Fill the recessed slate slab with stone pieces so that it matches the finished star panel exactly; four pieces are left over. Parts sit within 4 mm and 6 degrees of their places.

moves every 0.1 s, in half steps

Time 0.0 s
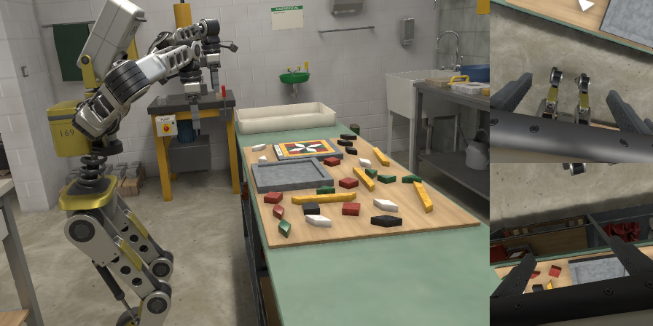C517 R462561561500600500487500599110e434519496 L474546631500600500513500401110e426503684

hold
L493500510
L480500526
L463500549
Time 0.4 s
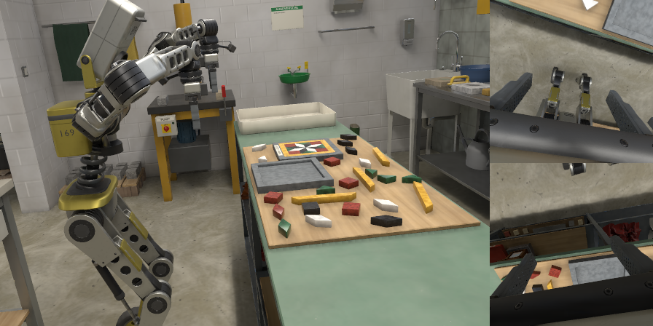C517 R462561561500600500487500599110e434519496 L471546635500600500513500401110e424503687

L448500571
L441500583e442508581
L437498586e434512578
L436498585e433520575
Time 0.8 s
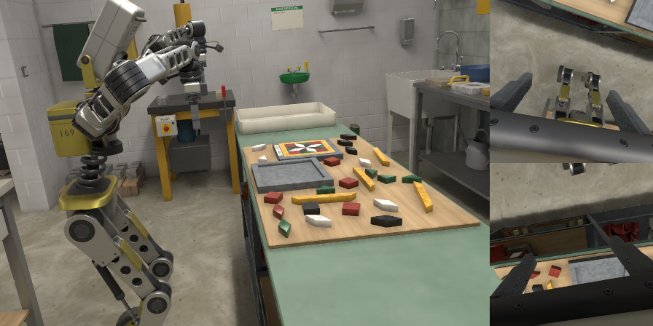C517 R462561561500600500487500599110e434519496 L458546652501600500513500401110e413505703

L437500586e433528571
L437500586e433534566
L437500586e431540561
L437500586e430544554
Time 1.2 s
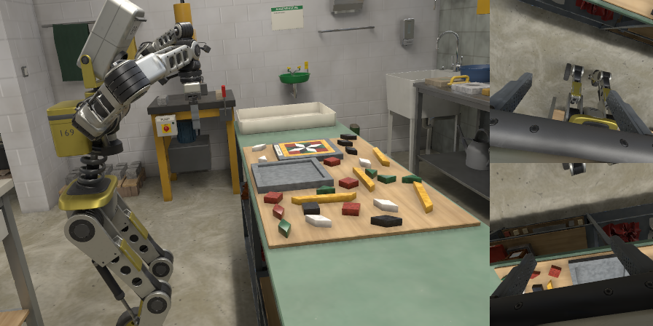C517 R462561561500600500487500599110e434519496 L445546670501600500513500401110e398513717

L437500586
L443498579
L449498569e445542530
L454500563e439524519
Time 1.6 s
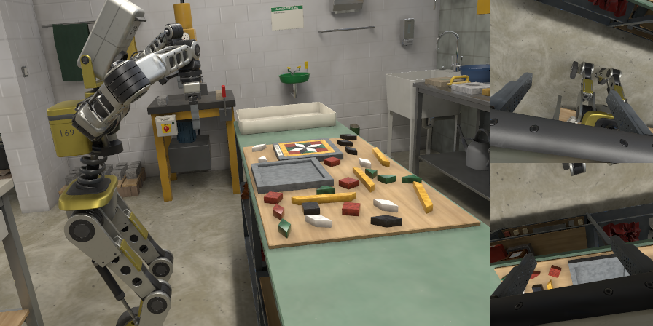C517 R462561561500600500487500599110e434519496 L433546686501600500513500401110e384523726

L460500555e437508509
L468500543e442500502
L481500527e465498500
L492500512e487498499
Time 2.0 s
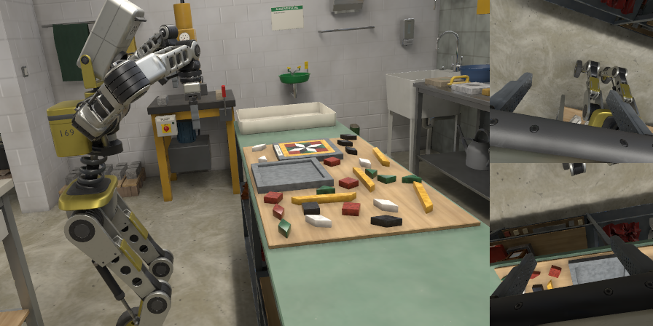C517 R462561561500600500487500599110e434519496 L427546694500600500513500401110e373524727

hold
hold
hold
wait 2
R508502501500502500500
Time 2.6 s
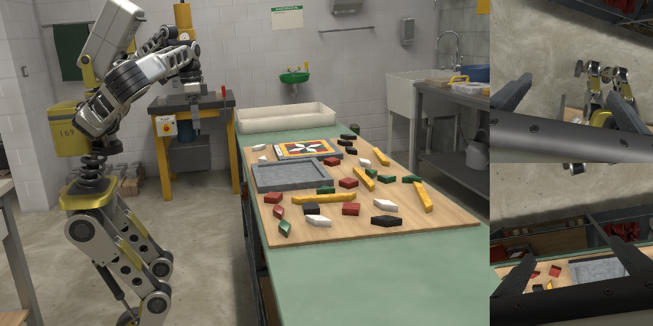C517 R462561561500600500487500599110e434519496 L427546694500600500513500401110e372524727

R525504502503506499500
R548508502506512501500
R568514500508516501500
R585522496508520501500e530526516
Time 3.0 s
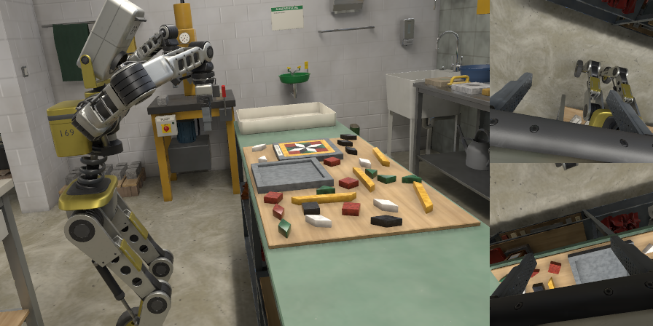C517 R473564562500600504496496600110e436521498 L427546694500600500513500401110e372524727

R599532489507526499500e536534518
R608546478505530498500e534536517
R611558467503532499500e533538519
R606568455500532500500e533544519
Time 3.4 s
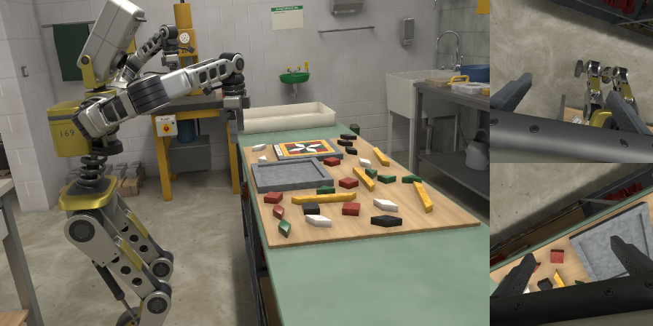C517 R496574556500600508518492598110e444528502 L427546694500600500513500401110e372524727

R595576448497532501500e529546518
R583580441494530499500e527542519
R568576441492526499500e521540516 L500500500
R551568444491522500500e518538514
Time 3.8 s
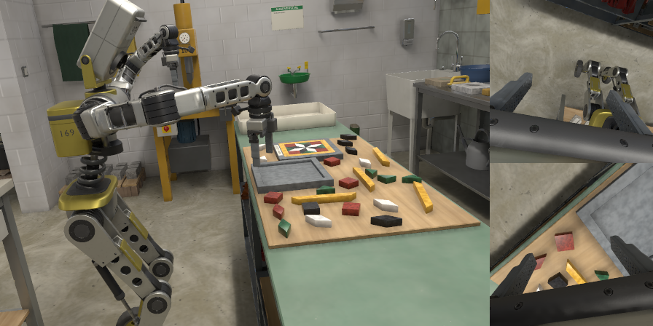C517 R512590545500600503538497592110e450537506 L427546694500600500513500401110e372524727

R536554453493518501500
R522538466496512500500
R510520483496506498500
R502508495
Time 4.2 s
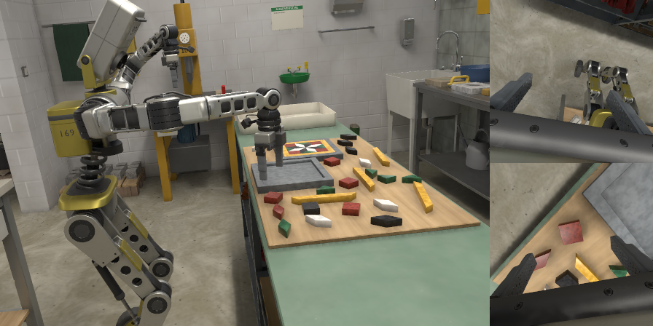C517 R517597539500600500545500589110e451542508 L427546694500600500513500401110e372524727

hold
hold
R500542500500500500460
R498580499500502500460
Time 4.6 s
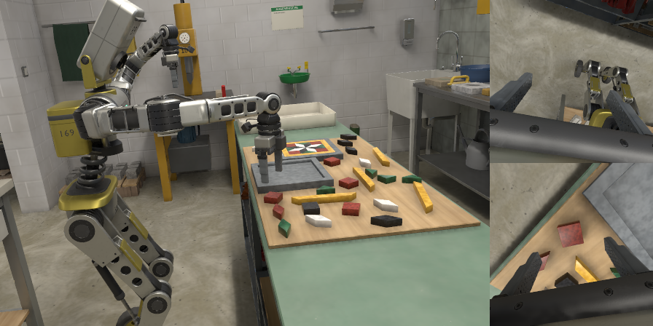C517 R516603539500600500545500589078e451543507 L427546694500600500513500401110e372524727

R498566499500502500467
R500522500
hold
hold
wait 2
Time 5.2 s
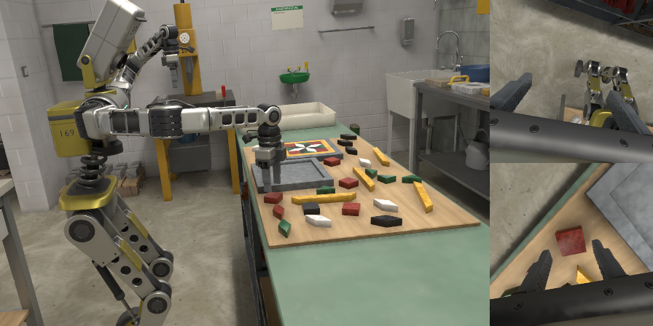C517 R516609539500600500546500589060e452547507 L427546694500600500513500401110e372524727

hold
R500516500
R501532498
R500536500
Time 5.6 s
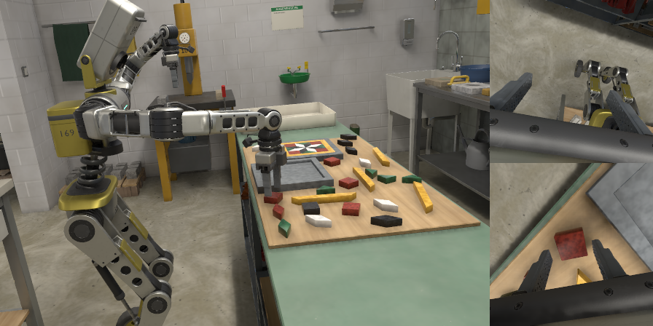C517 R516612538500600500546500589060e452548507 L427546694500600500513500401110e372524727

R500526500
R500516500
R500508500
hold
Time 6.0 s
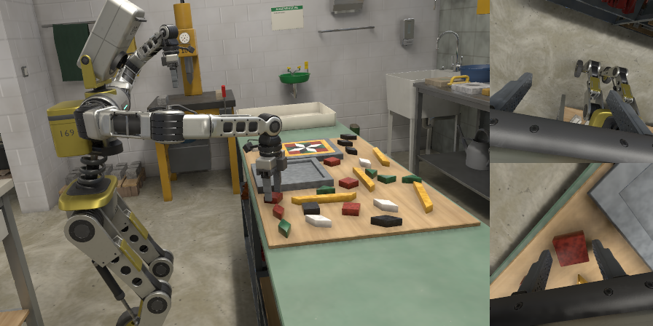C517 R516616538500600500546500589060e452550508 L427546694500600500513500401110e372524727

hold
R500500500500500500474
hold
hold
hold
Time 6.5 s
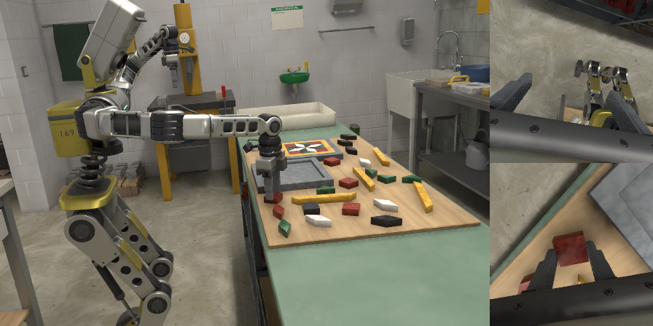C517 R516616539500600500546500589043e452550508 L427546694500600500513500401110e372524727

R500494500
R500482500
R500466500
R500452500
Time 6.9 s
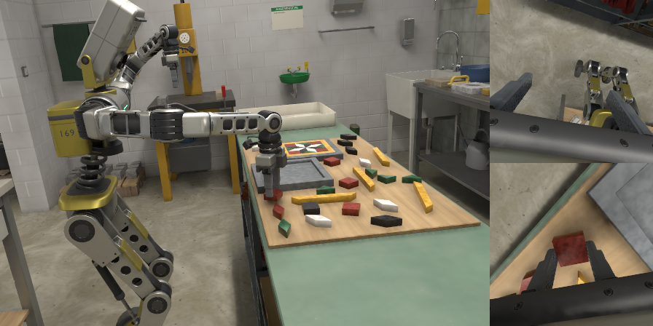C517 R516612538500600500546500589043e452548507 L427546694500600500513500401110e372524727

R500454504500506500500
R501470513502518501500
R502484525501526503500
R505486537500532500500
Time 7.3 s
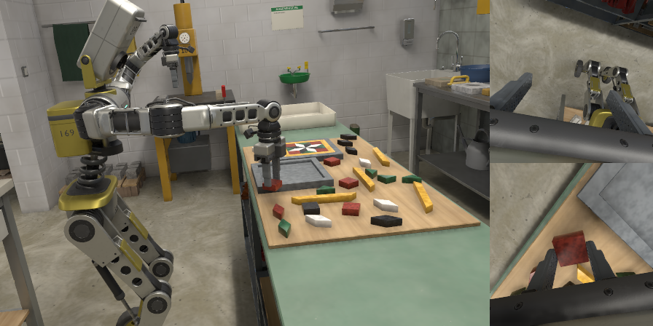C517 R516605541500600500555500583043e452546508 L427546694500600500513500401110e372524727

R508486545498536499500
R506488544500536500500
R506490544500536500500
R506492546500536500500
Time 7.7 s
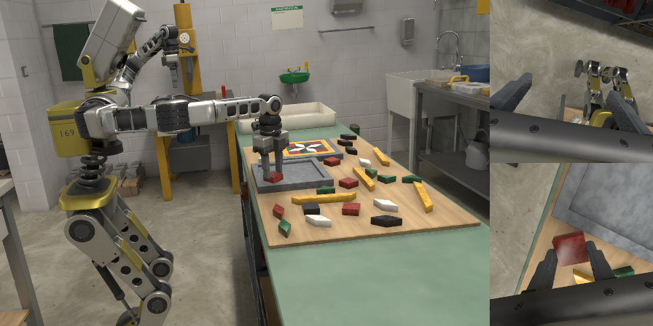C517 R518603549500600500573500568043e456544514 L427546694500600500513500401110e372524727

R507494547500536500500
R506498544500536500500
R506500544500536500500
R506502546501536498500
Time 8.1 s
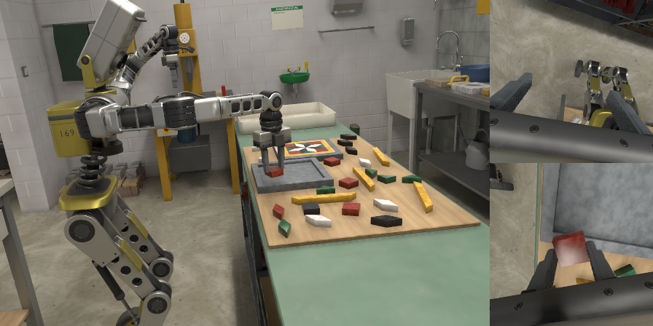C517 R519602560500600500590500543043e459544522 L427546694500600500513500401110e372524727

R506504546501536498500
R506506544500536500500
R506506540500534500500
R504508530500530500500
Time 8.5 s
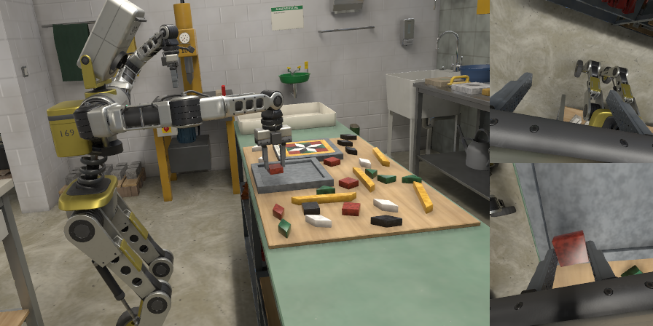C517 R520603570500600500598500518043e461545529 L427546694500600500513500401110e372524727

R503506519500522500500
hold
hold
hold
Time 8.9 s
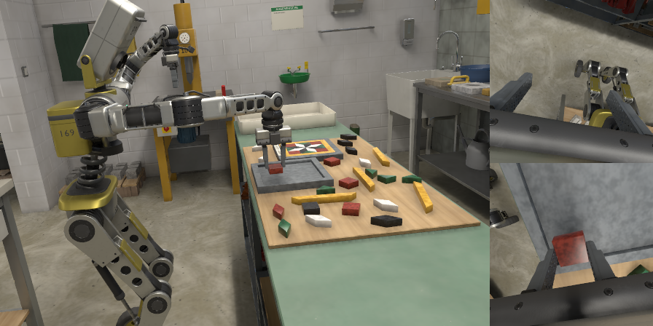C517 R521604572500600500600500508043e461545531 L427546694500600500513500401110e372524727

R500502500500502500500
R500506500
R500510500
R500512500
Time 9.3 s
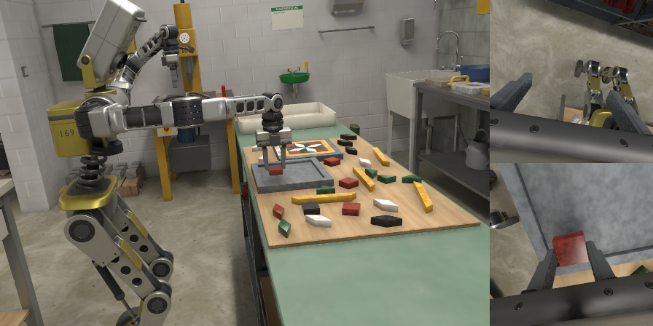C517 R521606572500600500600500507043e462546531 L427546694500600500513500401110e372524727

R500512500
R500512500
R500510500
R500510500
